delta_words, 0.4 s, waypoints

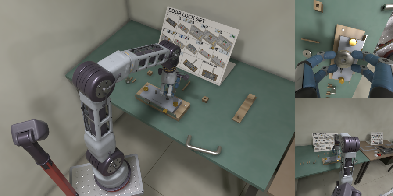R 10 1028 879, 0 100 -1, -39 0 -92, 35, tips 19 -26 131, 18 25 130, -18 25 130, -18 -23 130. Base. Camera 1143, -8 77 63, 100 10 0

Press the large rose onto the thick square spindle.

R left 18 down 13 away 2 tipaway 0 close 15t500509496i500486494m500487494r500511495 B500500500
